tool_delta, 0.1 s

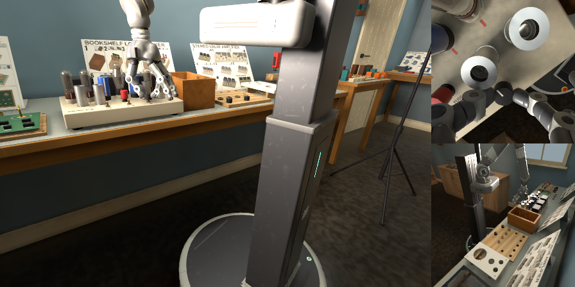R -243 170 821, 3 100 -1, 99 -3 -17, 20, tips 0 -22 175, 30 94 177, 0 21 178, -30 95 176. Base. Camera 1086, 1 41 91, 100 -4 0

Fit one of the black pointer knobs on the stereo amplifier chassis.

R500500501500500500485t500526488m500459477r500501500 B500500500
